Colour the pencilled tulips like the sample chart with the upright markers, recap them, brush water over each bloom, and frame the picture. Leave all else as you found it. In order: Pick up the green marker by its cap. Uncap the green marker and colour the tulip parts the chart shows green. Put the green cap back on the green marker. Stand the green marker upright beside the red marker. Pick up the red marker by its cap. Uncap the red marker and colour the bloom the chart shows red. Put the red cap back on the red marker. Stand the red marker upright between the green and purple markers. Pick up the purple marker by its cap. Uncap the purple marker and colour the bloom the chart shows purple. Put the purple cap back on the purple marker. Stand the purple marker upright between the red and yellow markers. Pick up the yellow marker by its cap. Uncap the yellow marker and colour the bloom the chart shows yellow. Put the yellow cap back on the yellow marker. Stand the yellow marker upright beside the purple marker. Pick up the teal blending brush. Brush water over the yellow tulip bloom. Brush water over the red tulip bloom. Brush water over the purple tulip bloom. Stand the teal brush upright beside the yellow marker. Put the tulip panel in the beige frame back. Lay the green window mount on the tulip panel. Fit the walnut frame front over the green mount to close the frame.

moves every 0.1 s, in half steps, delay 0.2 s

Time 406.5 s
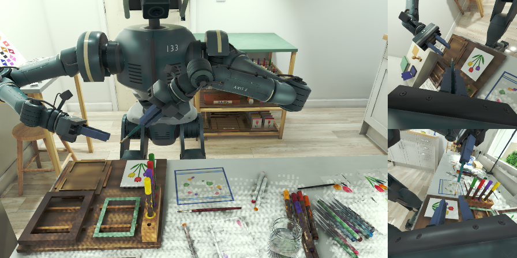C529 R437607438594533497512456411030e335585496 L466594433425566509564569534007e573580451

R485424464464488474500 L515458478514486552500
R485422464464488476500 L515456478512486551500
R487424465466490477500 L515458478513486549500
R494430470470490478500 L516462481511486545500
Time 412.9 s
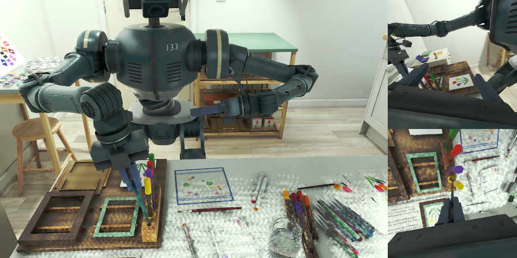C529 R467610380519598501597481515007e402571429 L499593444401515496503545589110e599586505

R514506501505530515500
R520508500502532519500
R520510500502530519500
R514506501502518513500
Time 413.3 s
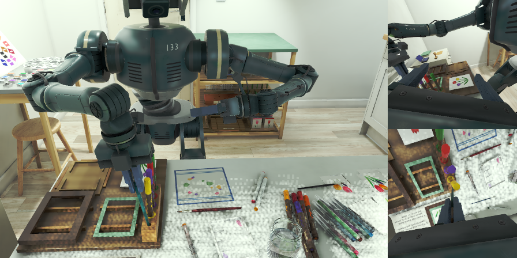C529 R468611380513599501599487495007e405570428 L499593444401515496503545589110e599586505

R506500501499506504500
hold
hold
R508512502501514504500
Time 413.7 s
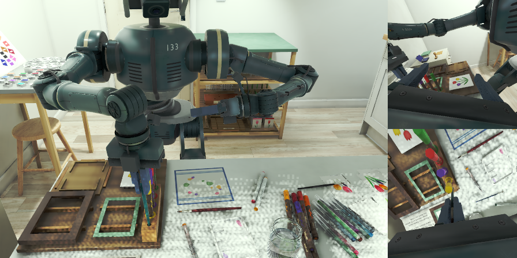C529 R471612381506600500598495483007e412568428 L499593444401515496503545589110e599586505

R512520500502526511500
R510526500500532510500
R506524501499530504500
R502522500500518500500
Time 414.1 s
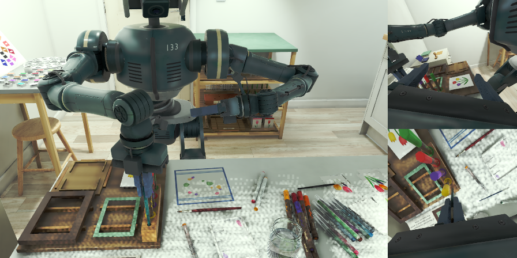C529 R472614381501600500596499471007e414569428 L499593444401515496503545589110e599586505

R500516500500506500500
R500508500
R500502500500500500523
hold
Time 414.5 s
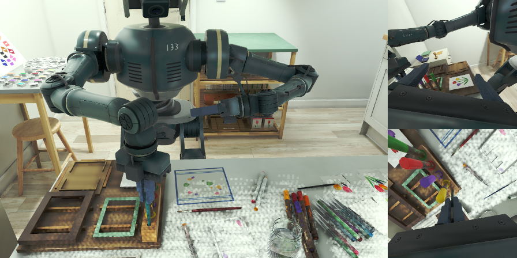C529 R473619381500600500592500460007e416571428 L499593444401515496503545589110e599586505

hold
hold
hold
hold
